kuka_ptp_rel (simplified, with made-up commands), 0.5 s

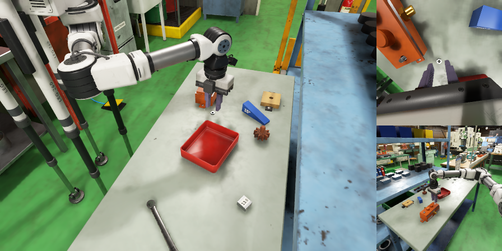R joints 63 95 -86 105 -84 93 -30, 722 -87 40, -1 -1 -100, 96 -30 -1, 28. Torso joints 582. Base. Camera 820 -701 536, -21 69 -69, 96 26 -4

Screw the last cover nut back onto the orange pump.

PTP_REL {A1 0.02, A2 -1.43, A3 -2.11, A4 0.37, A5 -1.96, A6 -1.65, A7 0.15}
GRIP(9.1)
